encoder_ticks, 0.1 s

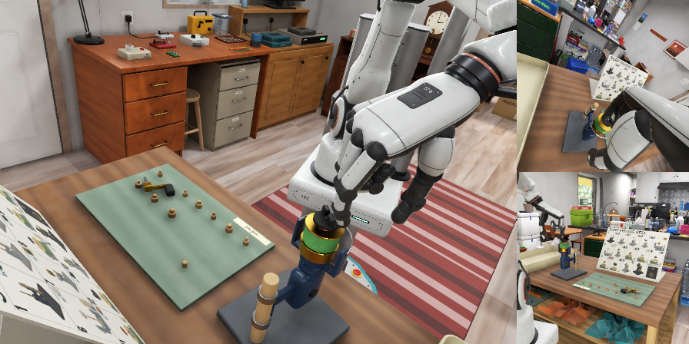R joints -27 1 97 -64 89 58, 588 110 238, -1 0 -100, 65 -76 0, 45, tips 21 19 176, 22 108 178, 9 62 105, -14 57 94, -30 55 84. Torso joints 440. Base. Camera 1015 96 520, -79 -30 -53, -43 89 15
1746,2063,3151,1321,3063,2704,45,21,19,176,22,108,178,9,62,105,-14,57,94,-30,55,84,440,0,0,2048

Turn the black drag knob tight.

1772,2062,3152,1333,3037,2694,47,21,19,176,22,113,178,9,62,105,-14,57,93,-30,55,84,440,0,0,2048
